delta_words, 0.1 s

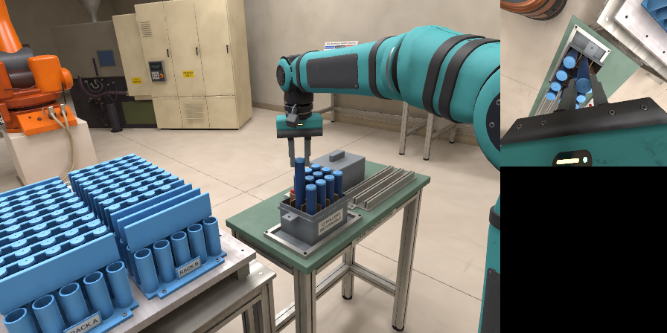R 102 334 815, 0 100 0, -100 0 7, 26. Camera 536, -3 38 92, 100 8 0

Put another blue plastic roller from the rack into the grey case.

R left 1 down 44 tipaway 0 close 26
